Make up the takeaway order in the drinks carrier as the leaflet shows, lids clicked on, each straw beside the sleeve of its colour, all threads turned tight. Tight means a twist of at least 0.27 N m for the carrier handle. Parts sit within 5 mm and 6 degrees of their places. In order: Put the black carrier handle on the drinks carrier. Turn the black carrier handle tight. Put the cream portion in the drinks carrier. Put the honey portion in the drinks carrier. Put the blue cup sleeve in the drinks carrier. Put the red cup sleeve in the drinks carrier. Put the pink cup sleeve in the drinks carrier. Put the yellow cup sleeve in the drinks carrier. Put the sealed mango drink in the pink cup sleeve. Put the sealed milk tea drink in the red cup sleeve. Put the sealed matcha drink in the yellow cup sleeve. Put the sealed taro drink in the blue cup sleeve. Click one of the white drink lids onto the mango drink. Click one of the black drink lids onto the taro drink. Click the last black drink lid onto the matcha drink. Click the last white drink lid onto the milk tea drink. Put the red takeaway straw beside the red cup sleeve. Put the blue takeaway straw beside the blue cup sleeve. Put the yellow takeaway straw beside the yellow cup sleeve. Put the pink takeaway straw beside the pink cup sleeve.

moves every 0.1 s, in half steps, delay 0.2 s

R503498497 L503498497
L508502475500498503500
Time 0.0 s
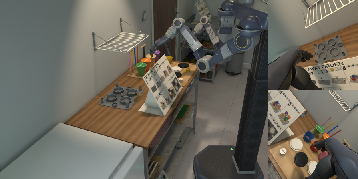C529 R603686753500600500400500506096t515488623i521606624m504606625r487607622l472604602e658688709 L539662669500600500600500494096t515512623i521394624m504394625r487393622l472396602e605665627

L519508439501492508500
L525510413501490511500
L529512400501488511500
L531514394501488511500
L531514394498488511500
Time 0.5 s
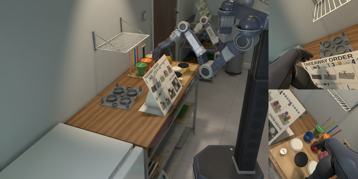C529 R603686753500600500400500506096t515488623i521606624m504606625r487607622l472604602e658688709 L543664655493600500600507500096t515512623i521394624m504394625r487393622l472396602e609672621

L530514396498486511500
L531514397498486511500
L531514397498488511500
L530516396498488511500
L530516396497486513500
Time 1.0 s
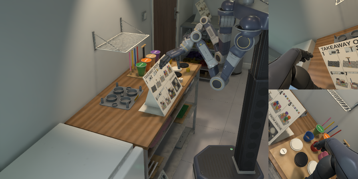C529 R603686753500600500400500506096t515488623i521606624m504606625r487607622l472604602e658688709 L551668626482598498598518512096t515512623i521394624m504394625r487393622l472396602e622684605

L530514399497486513500
L530514399498488511500
L530514396498488511500
L530514396495486512500
L530516399495486512500
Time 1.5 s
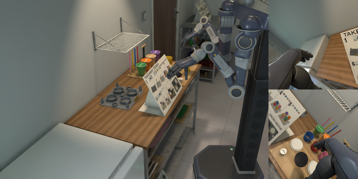C529 R603686753500600500400500506096t515488623i521606624m504606625r487607622l472604602e658688709 L558672598471595494593530523096t515512623i521394624m504394625r487393622l472396602e643690589

L530516399495488512500
L530514399495488512500
L530514399497486513500e594464489
L530516399494486513500
L529514403494488513500
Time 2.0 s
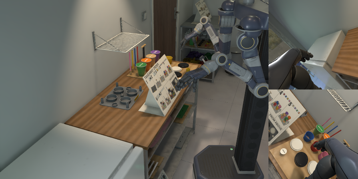C529 R603685752500600500400500506096t515488623i521606624m504606625r487607622l472604602e658688709 L566676569462591485585541533096t515512623i521394624m504394625r487393622l472396602e670685581

L527512412495488512500
L517508438496492507500
L507504474
R500500500
hold
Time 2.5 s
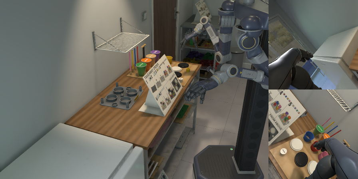C529 R603685752500600500400500506096t515488623i521606624m504606625r487607622l472604602e658688709 L572680547455587478578550538096t515512623i521394624m504394625r487393622l472396602e687677581

hold
B504497504
B514489514
B526479525
L490500508 B534473531
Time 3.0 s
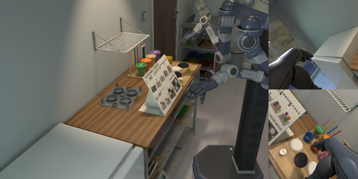C529 R601685752500600500400500505096t515488623i521606624m504606625r487607622l472604602e657688710 L572680547455586477577550539096t515512623i521394624m504394625r487393622l472396602e687677582

B535473532
B529477527
B517486516
hold
hold
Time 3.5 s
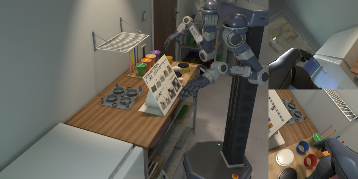C529 R570687760501600499400501494096t515488623i521606624m504606625r487607622l472604602e633688722 L564680553459587472573550547096t515512623i521394624m504394625r487393622l472396602e677677598

hold
hold
hold
hold
hold
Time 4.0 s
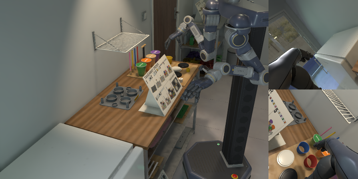C529 R573685758500600500400500494096t515488623i521606624m504606625r487607622l472604602e632688722 L567680550458586473572550547096t515512623i521394624m504394625r487393622l472396602e676677599

hold
hold
hold
R483504523500506503500t500507501i500493501m500492500r500493500l500495503e490498509
R461510549500512506500t500512501i500488501m500488500r500488500l500491505e485496519
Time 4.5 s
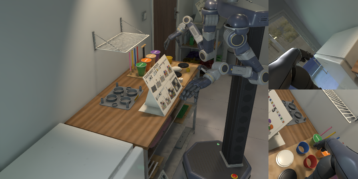C529 R572685759500600500400500494096t515488623i521606624m504606625r487607622l472604602e632688723 L566680551458587473573550547096t515512623i521394624m504394625r487393622l472396602e676677599

R444512566501518510500t500512501i500487501m500488500r500488500l500491504
R437512576502524511500t500512500i500489500m500488500r500488500l501490504
R435512577504526513500t500512500i500489500m500488500r500488500l501492503
R436510579504526513500t500513500i500489500m500488500r500488500l500489502
R438508583505526514500t500512500i500489500m500488500r500489500l500493501
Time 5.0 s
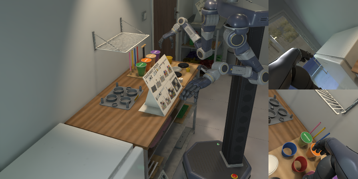C529 R558688775493600500401493510071t515504624i521589626m504590625r488591622l472592608e628686729 L566680551458587472573550547096t515512623i521394624m504394625r487393622l472396602e676677599

R439508585505524514500i500497500m500498500r500495500l500494500
R440510583505522514500t500500499i500498500m500498500r500498500l500499500
R442510585506524513500t500502500i500496500m500498500r500498500l500496500
R443510586506524513500t501514498i500490499m500493499e477476537
R442510585506522513500t500504500i500498500m500499500e474474540
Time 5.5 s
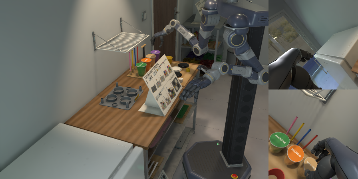C529 R540692798482598506407481532049t515516624i521579626m504580625r488579622l472582610e622682739 L566680551458587473573550547096t515512623i521394624m504394625r487393622l472396602e676677599

R445504585508520512500t500498500i500502500m500499500
R446498586508520512500m500501500
R446498589508520512500
R449504584508518512500
R460520563509516510500
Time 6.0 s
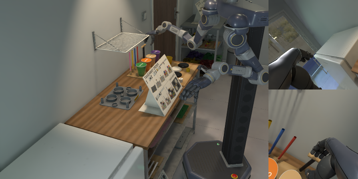C529 R523693823474595515417470548043t515518624i521576625m504576625r488577622l472579610e613673750 L566680551458587473573550547096t515512623i521394624m504394625r487393622l472396602e676677599

R472534541507514507500
R488524519504508504500
hold
hold
hold
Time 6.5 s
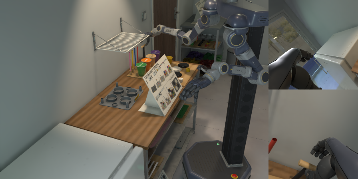C529 R514699836470593522425463555044t515517624i521576625m504576625r488577622l472579610e603665755 L566680551458587472573550547096t515512623i521394624m504394625r487393622l472396602e676677599

hold
hold
R501496499
hold
hold
hold
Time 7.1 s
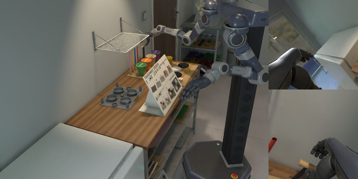C529 R515699836470593522425463555044t515517624i521576625m504576625r488577622l472579610e603665755 L566680551458587472573550547096t515512623i521394624m504394625r487393622l472396602e676677599

R499516501
R494534505501500501500
R494534505
R496524501
R497510500
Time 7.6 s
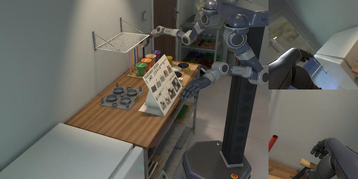C529 R514703837470593522425462555044t515517624i521576625m504576625r488577622l472579610e602665755 L566680551458587472573550547096t515512623i521394624m504394625r487393622l472396602e676677599

hold
hold
hold
hold
hold
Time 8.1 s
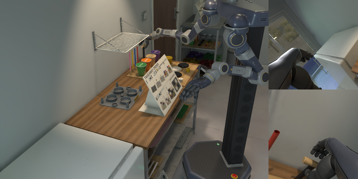C529 R513706837469593523425462555044t515517624i521576625m504576625r488577622l472579610e601664755 L566680551458587472573550547096t515512623i521394624m504394625r487393622l472396602e676677599

Rt500508500i500491500m500492500r500491500l500493500
Rt500512500i500488500m500489500r500488500l500489500
Rt500511500i500487500m500489500r500488500l500490500
Rt500510500i500488500m500488500r500488500l500489500
Rt500509500i500494500m500495500r500494500l500494500
Rt500502500i500495499m500495500r500495500l500494500
Rt500502499m500500499r500499499l500493500
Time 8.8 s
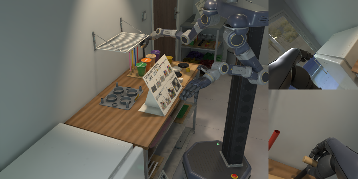C529 R513706837470593523425462555018t515530624i521562626m504563625r487563622l472567610e601664755 L566680551458587472573550547096t515512623i521394624m504394625r487393622l472396602e676677599

Rt500509496i500492497m500497498r500498499
Rt501518493i499490496m500497498r500498499
Rt501519494i499490497m500496499
R503496497i499489497
Ri500489496
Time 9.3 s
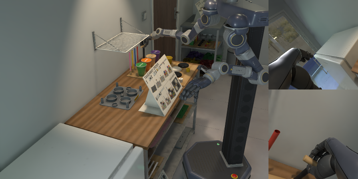C529 R513706837470593523425462555013t516531624i521559625m504560624r487560622l472557610e601664755 L566680551458587472573550547096t515512623i521394624m504394625r487393622l472396602e676677599

R503488497
R503472497
R501456499
R501446499
R507432496500498500500
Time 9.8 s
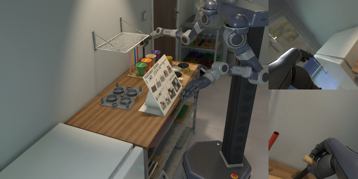C529 R513704837470592523425462555013t516532624i522559625m504560625r487560622l472557610e601664755 L566680551458587472573550547096t515512623i521394624m504394625r487393622l472396602e676677599

R516416491500496500500e519496512
R535412482500494500500
R555420472500492500500
R565432455500490500500
R559442436500490500500
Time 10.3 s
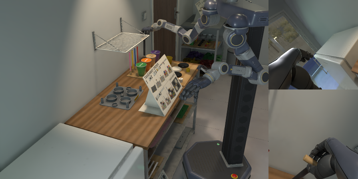C529 R516685835469592522424462553013t516532624i522559625m504560625r487560622l472557610e606664757 L566680551458587472573550547096t515512623i521394624m504394625r487393622l472396602e676677599

R556458425497492500500
R562478420
R569494421499496499500
R575508425
R566516421500494500500
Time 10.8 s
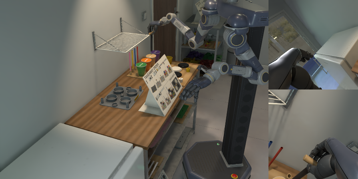C529 R533671819467592520421462548013t516532624i522559625m504560625r487560622l472557610e617674750 L566680551458587472573550547096t515512623i521394624m504394625r487393622l472396602e676677599

R547522412499492501500e532538428
R521526403497492500500
R495528399499492499500
R477526400499492499500
R467524403499492499500
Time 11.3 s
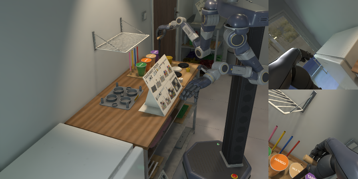C529 R547676796466592518419462544013t516532624i522559625m504560625r487560622l472557610e626686730 L566679551458587472573550547096t515512623i521394624m504394625r487393622l472396602e676677599

R460524407500492500500
R457522407500492500500
R455520408500494500500
R455520408500494500500
R455518408500492500500
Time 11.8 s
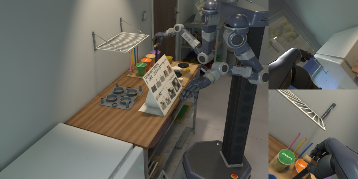C529 R538683769466593516415462538013t516532624i522559625m504560625r487560622l472557610e627690713 L566680551458587472573550547096t515512623i521394624m504394625r487393622l472396602e676677599

R457516407499492501500
R463514415499494501500
R476508425500496500500
R489504448500496500500
R497500479
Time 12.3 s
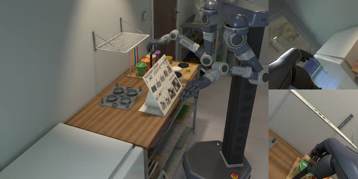C529 R525688743465593514413462533013t516532624i522559625m504560625r487560622l472557610e629690707 L566680551458587472573550547096t515512623i521394624m504394625r487393622l472396602e676677599

R502498496
hold
hold
hold
hold
R503500503
